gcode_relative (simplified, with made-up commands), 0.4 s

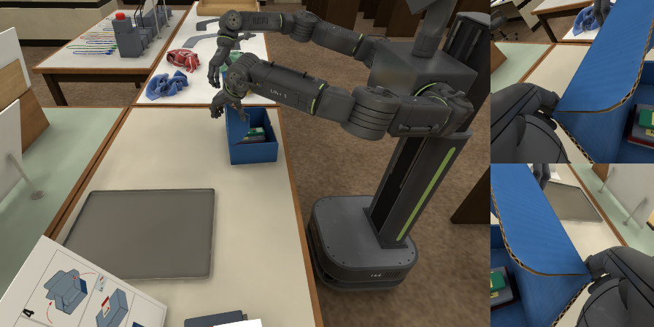R 650 -147 197, -22 14 -96, 71 70 -6, 70, tips 12 -2 104, 18 81 105, 3 80 105, -11 81 102, -24 82 89. L 631 90 197, -21 -17 -96, -80 59 7, 70, tips 12 2 105, 17 -80 105, 3 -81 106, -10 -81 102, -24 -81 89. Base. Camera 627 838 642, -4 -76 -65, -100 4 1

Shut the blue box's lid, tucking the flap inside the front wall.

T1 G91 G1 X-14.4 Y20.5 Z-1.7 A0.5 B-0.7 C0.2 S70.5
T2 G91 G1 X-11.2 Y-22.2 Z-1.9 A-0.6 B-0.6 C-0.3 S70.2
